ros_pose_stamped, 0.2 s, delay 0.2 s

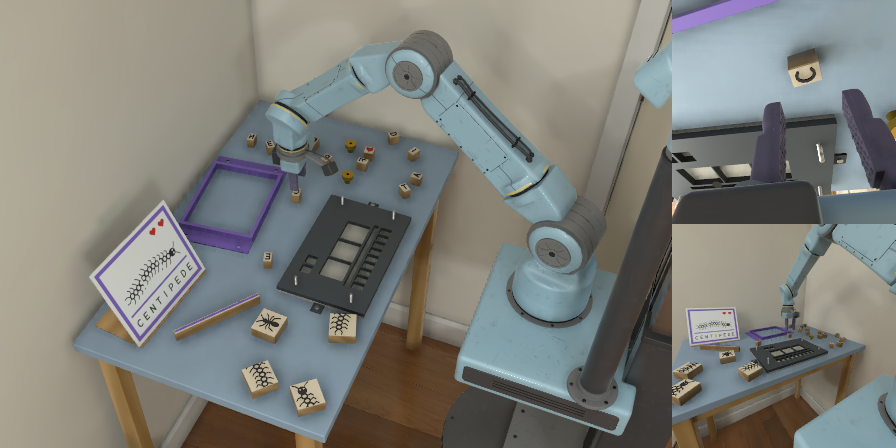R 641 -68 68, -1 0 -100, 9 -100 0, 38. Base. Camera 34 1140 1331, 27 -64 -72, -92 -39 0
pose: {position: {x: 0.6409, y: -0.0677, z: 0.0679}, orientation: {x: 0.999, y: 0.043, z: -0.005, w: 0.001}}
gripper: {position: 0.0380}
base: {forward: 0.0000, left: 0.0000, turn_left: 0.000}

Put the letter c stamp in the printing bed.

pose: {position: {x: 0.6414, y: -0.0693, z: 0.0601}, orientation: {x: 0.999, y: 0.053, z: -0.004, w: 0.001}}
